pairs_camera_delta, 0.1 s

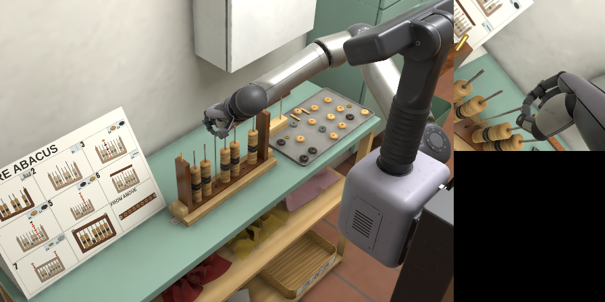R -30 -42 1361, -5 68 73, -70 -55 46, 0, tips 14 32 91, 16 44 92, 6 38 52, -8 36 47. Base. Camera 1086, 0 -75 -66

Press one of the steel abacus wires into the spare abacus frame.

position x=+0 y=+3 z=+3 thumb thumb_x=+1 thumb_y=+10 thumb_z=-6 index index_x=+2 index_y=-11 index_z=-7 middle middle_x=+0 middle_y=+0 middle_z=+1 ring ring_x=+0 ring_y=+0 ring_z=+0 | base forward=+0 left=+0 turn_left=+0.0
